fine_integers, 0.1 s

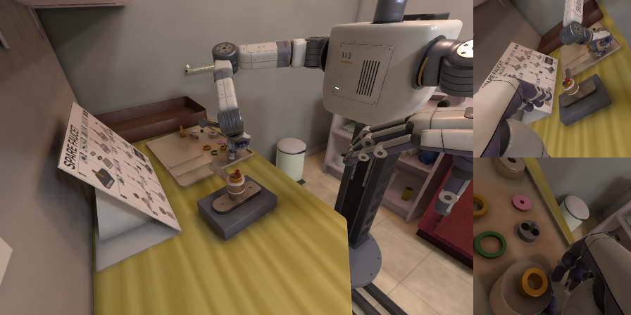R 442 -235 860, 5 -5 -100, -71 -71 0, 8, tips 18 30 106, 18 63 108, 7 43 74, -10 40 66, -22 39 60. L 480 310 1117, 8 -30 -95, -24 92 -31, 96, tips 15 12 123, 21 -106 124, 4 -106 125, -13 -107 122, -28 -104 102. Base. Camera 781 407 1314, -40 -74 -54, -86 51 -6
44230,-23536,86020,28745,-11890,995,788,1761,3045,10630,1801,6332,10785,653,4334,7419,-982,4000,6614,-2159,3908,5979,48000,30964,111748,-3960,30346,-4854,9600,1508,1199,12309,2108,-10567,12423,399,-10621,12529,-1253,-10688,12155,-2813,-10439,10221,0,0,0

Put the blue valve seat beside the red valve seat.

44226,-23532,85312,28745,-11888,1003,809,1763,3023,10642,1798,6341,10791,652,4337,7432,-983,4000,6619,-2140,3909,5990,47996,30965,111746,-3960,30347,-4855,9600,1508,1197,12309,2108,-10567,12423,399,-10621,12529,-1253,-10688,12155,-2813,-10439,10221,0,-1,0
